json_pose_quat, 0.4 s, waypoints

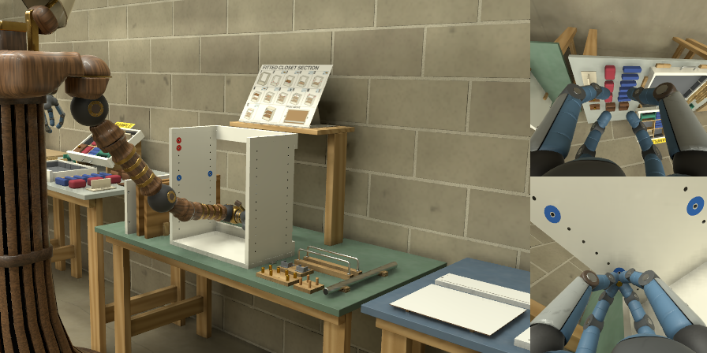R 719 -586 128, -12 -99 0, 0 0 -100, 5, tips 0 -12 179, 13 0 179, 0 13 179, -12 0 178. L 499 600 463, 38 15 -91, -65 74 -15, 49, tips 0 35 179, 35 0 179, 0 -34 179, -35 0 179. Base. Camera -1246 -1972 726, 79 58 -16, 60 -80 2
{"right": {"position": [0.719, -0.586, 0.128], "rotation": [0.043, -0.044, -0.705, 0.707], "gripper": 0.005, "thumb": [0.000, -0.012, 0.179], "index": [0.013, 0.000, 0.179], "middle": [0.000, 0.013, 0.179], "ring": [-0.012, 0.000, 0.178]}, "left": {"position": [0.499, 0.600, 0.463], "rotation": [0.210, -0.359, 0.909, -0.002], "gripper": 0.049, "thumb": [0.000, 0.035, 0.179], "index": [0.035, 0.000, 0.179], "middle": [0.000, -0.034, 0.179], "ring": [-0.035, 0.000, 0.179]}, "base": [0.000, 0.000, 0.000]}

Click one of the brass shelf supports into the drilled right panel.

{"right": {"position": [0.717, -0.593, 0.127], "gripper": 0.000, "thumb": [0.001, 0.005, 0.169], "index": [-0.012, -0.001, 0.163], "middle": [0.001, -0.012, 0.163], "ring": [0.011, -0.001, 0.163]}}
